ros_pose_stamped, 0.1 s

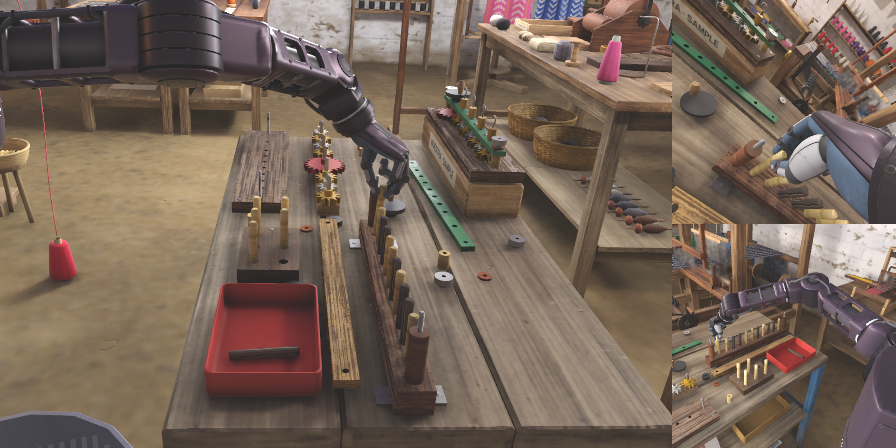R 653 -217 111, 0 0 -100, 94 -33 0, 4, tips 13 30 104, 20 47 105, 5 46 105, -8 36 47, -17 34 44. Base. Camera 218 -1013 482, 37 82 -43, 92 -39 5
pose: {position: {x: 0.6525, y: -0.2172, z: 0.1113}, orientation: {x: 0.815, y: 0.579, z: -0.002, w: 0.001}}
gripper: {position: 0.0042}
thumb: {thumb_x: 0.0128, thumb_y: 0.0297, thumb_z: 0.1037}
index: {index_x: 0.0197, index_y: 0.0470, index_z: 0.1052}
middle: {middle_x: 0.0053, middle_y: 0.0461, middle_z: 0.1050}
ring: {ring_x: -0.0084, ring_y: 0.0359, ring_z: 0.0468}
little: {little_x: -0.0175, little_y: 0.0337, little_z: 0.0441}
base: {forward: 0.0000, left: 0.0000, turn_left: 0.000}

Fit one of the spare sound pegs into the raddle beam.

pose: {position: {x: 0.6521, y: -0.2179, z: 0.1054}, orientation: {x: 0.815, y: 0.579, z: -0.002, w: 0.001}}
gripper: {position: 0.0000}
thumb: {thumb_x: 0.0137, thumb_y: 0.0393, thumb_z: 0.1004}
index: {index_x: 0.0184, index_y: 0.0410, index_z: 0.1030}
middle: {middle_x: 0.0049, middle_y: 0.0419, middle_z: 0.1027}
ring: {ring_x: -0.0085, ring_y: 0.0362, ring_z: 0.0463}
little: {little_x: -0.0173, little_y: 0.0344, little_z: 0.0439}
base: {forward: -0.0001, left: 0.0001, turn_left: 0.000}
